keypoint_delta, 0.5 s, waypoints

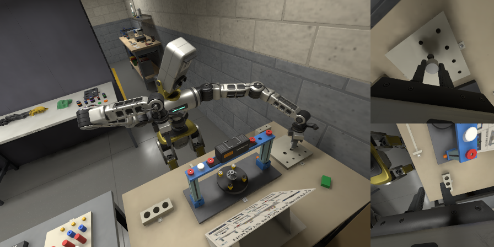R -168 538 578, 0 100 0, 35 0 -94, 39. L 536 849 745, 0 100 0, -34 0 -94, 30. Base. Camera 1685, -10 61 78, 99 16 0

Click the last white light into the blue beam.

R500500500 L411343423504500511495500489 B500500500
